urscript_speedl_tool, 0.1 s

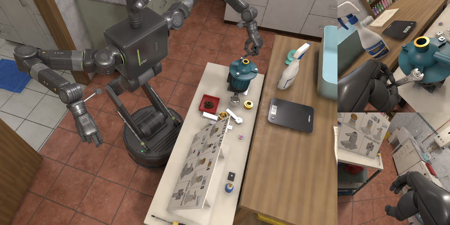R -352 930 514, -1 99 -15, 56 -12 -82, 35, tips 15 22 125, 24 72 126, 6 72 125, -10 40 66, -21 39 60. L 430 1020 1106, -18 98 -10, -68 -5 74, 2, tips 18 -34 106, 19 -57 109, 7 -45 63, -10 -43 56, -22 -42 51. Base. Camera 1976, -3 82 57, 100 4 0

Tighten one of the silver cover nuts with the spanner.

speedl(in_tool([0.000, 0.000, 0.000, 0.00, 0.00, 0.00]), a=5) # right
rq_move(160) # right
set_thumb([0.000, 0.000, 0.000]) # right
set_index([0.000, 0.000, 0.000]) # right
set_middle([0.000, 0.000, 0.000]) # right
set_ring([0.000, 0.000, 0.000]) # right
set_little([0.000, 0.000, 0.000]) # right
speedl(in_tool([0.008, -0.038, -0.003, -0.11, -0.02, 0.56]), a=5) # left
rq_move(255) # left
set_thumb([0.000, 0.000, 0.000]) # left
set_index([0.000, 0.000, 0.000]) # left
set_middle([0.000, 0.000, 0.000]) # left
set_ring([0.000, 0.000, 0.000]) # left
set_little([0.000, 0.000, 0.000]) # left
set_base([0.000, 0.000, 0.00])
